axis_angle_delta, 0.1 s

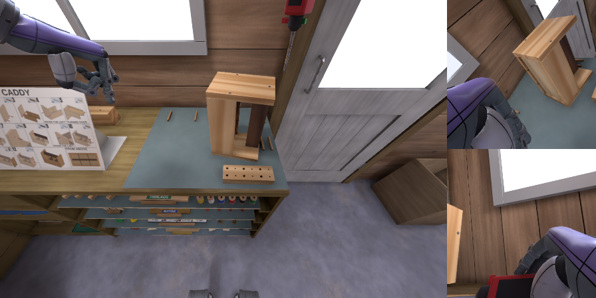R 562 -130 495, 41 -52 -75, 83 55 7, 35, tips 3 19 123, 21 67 125, 5 72 125, -11 76 122. L 446 246 334, 0 0 -100, -82 57 0, 0, tips 21 -44 80, 17 -47 124, 6 -43 75, -10 -41 66. Base. Head 1 49. Camera 161 0 501, 66 1 -76, 1 -100 0

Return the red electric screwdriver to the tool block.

right position: -0.2 0.1 0.2; rotation: 0.00 0.00 -1.00 5.9; gripper: 2.0; thumb: 0.7 3.7 -1.1; index: -0.1 -1.8 -0.6; middle: -0.1 -1.2 -0.3; ring: -0.1 -0.7 -0.2
left position: 0.0 0.0 0.0; rotation: 0.21 0.52 0.83 0.1; thumb: 0.1 0.0 0.0; index: 0.0 -0.1 0.1; middle: 0.0 0.0 0.0; ring: 0.0 0.0 0.0
